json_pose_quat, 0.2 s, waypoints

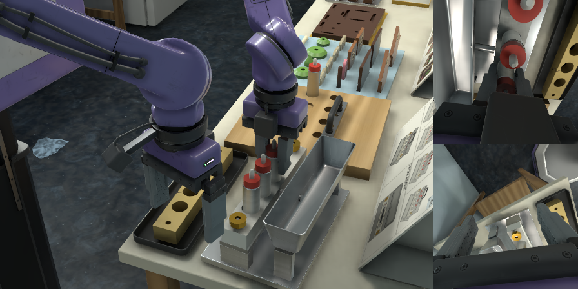R 517 -75 195, 0 0 -100, -99 16 0, 94. L 513 176 120, 0 1 -100, -99 -11 0, 27. Base. Camera 901 -550 724, -47 68 -57, 83 55 -3
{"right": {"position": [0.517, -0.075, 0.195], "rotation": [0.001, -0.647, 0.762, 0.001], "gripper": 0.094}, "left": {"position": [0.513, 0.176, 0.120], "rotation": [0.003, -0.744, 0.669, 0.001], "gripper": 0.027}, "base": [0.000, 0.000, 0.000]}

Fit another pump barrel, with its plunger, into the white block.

{"left": {"gripper": 0.000}}
